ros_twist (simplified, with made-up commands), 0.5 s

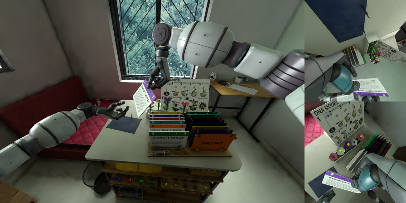R 767 9 339, -13 65 -74, 6 -74 -67, 0, tips 21 49 153, 25 67 155, 9 55 79. L 778 176 207, 5 -82 58, 21 57 79, 6, tips 21 -39 153, 23 -78 155, 9 -54 93. Base. Head 0 32. Camera 243 0 573, 85 0 -53, 0 -100 0

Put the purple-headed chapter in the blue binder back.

right_twist: {linear: {x: 0.049, y: 0.040, z: -0.007}, angular: {x: 0.24, y: 0.24, z: -0.43}}
right_gripper: {position: 0.000}
right_thumb: {thumb_x: 0.000, thumb_y: 0.000, thumb_z: 0.000}
right_index: {index_x: 0.000, index_y: 0.000, index_z: 0.000}
right_middle: {middle_x: 0.000, middle_y: 0.000, middle_z: 0.000}
left_twist: {linear: {x: 0.000, y: 0.000, z: 0.000}, angular: {x: 0.00, y: 0.00, z: 0.00}}
left_gripper: {position: 0.006}
left_thumb: {thumb_x: 0.000, thumb_y: 0.000, thumb_z: 0.000}
left_index: {index_x: 0.000, index_y: 0.000, index_z: 0.000}
left_middle: {middle_x: 0.000, middle_y: 0.000, middle_z: 0.000}
cmd_vel: {linear: {x: 0.000, y: 0.000}, angular: {z: 0.000}}
head: {pan: 0.00, tilt: 0.00}
